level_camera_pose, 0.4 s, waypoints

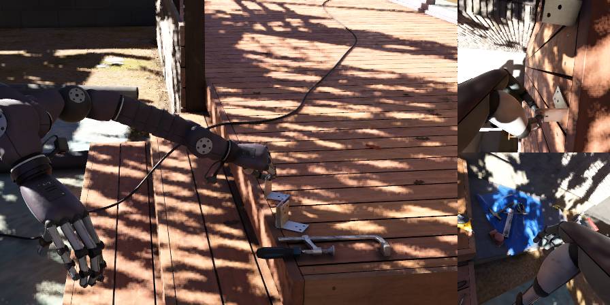R -261 547 1026, 0 100 0, 79 0 -61, 114, tips 15 -24 137, 21 109 141, 4 109 141, -13 110 136, -28 111 118. L 118 727 1881, 43 66 61, -89 21 40, 0, tips 14 -33 139, 15 -45 140, 7 -38 66, -9 -36 57, -23 -36 52. Camera 942, 0 33 95, 100 -1 0
R435637506500600500579500439114t500500500i500500500m500500500r500500500l500500500 L530682720543566561411521540000t500500500i500500500m500500500r500500500l500500500

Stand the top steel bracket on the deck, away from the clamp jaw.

L529683721543566561411521540000t500503500i500497500
